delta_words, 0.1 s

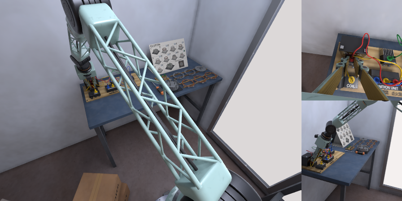R -498 666 913, -20 89 41, 89 -2 46, 21. Base. Camera 744, 0 68 73, 100 0 0

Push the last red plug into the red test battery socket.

R right 3 up 7 near 4 tipaway 0 B500500500
